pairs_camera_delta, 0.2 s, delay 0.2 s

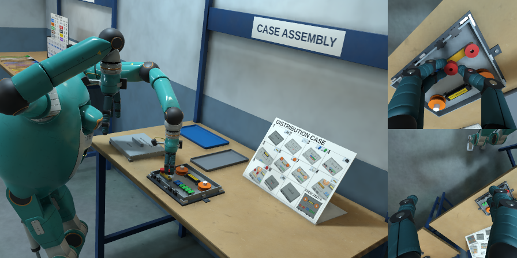R -249 -24 1156, -9 93 35, -2 -35 94, 126, tips 0 -75 146, 12 74 147, -12 74 147. L -99 168 1605, -9 93 35, 5 -35 94, 18, tips 0 18 145, 12 -18 146, -12 -17 146. Base. Camera 780, 9 -93 -34

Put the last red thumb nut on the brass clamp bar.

R: position x=+0 y=+0 z=+0 index index_x=+0 index_y=+0 index_z=+0 middle middle_x=+0 middle_y=+0 middle_z=+0 | L: position x=-1 y=+10 z=+4 grip=-15 thumb thumb_x=+0 thumb_y=-6 thumb_z=-2 index index_x=+0 index_y=+5 index_z=-1 middle middle_x=+0 middle_y=+6 middle_z=-2 | base forward=+0 left=+0 turn_left=+0.0
